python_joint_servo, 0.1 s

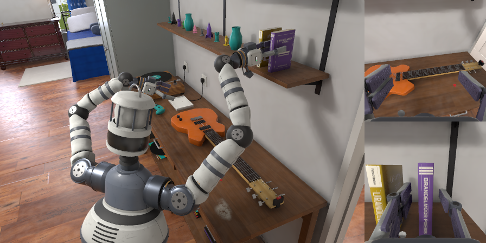R joints 160 37 89 65 -150 -82 48, 511 -432 643, 71 -70 10, -71 -71 0, 55. L joints 147 39 90 88 -59 -51 1, 495 29 406, 51 -73 -45, -82 -57 0, 120. Torso joints 402. Camera -562 -521 929, 78 37 -50, 39 -92 -7
right.servo_j([2.786, 0.642, 1.545, 1.133, -2.617, -1.434, 0.832])
right.gripper.move(0.055)
left.servo_j([2.570, 0.681, 1.563, 1.530, -1.030, -0.891, 0.009])
left.gripper.move(0.120)
torso.move(0.402)

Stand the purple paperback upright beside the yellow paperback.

right.servo_j([2.819, 0.655, 1.544, 1.238, -2.602, -1.527, 0.855])
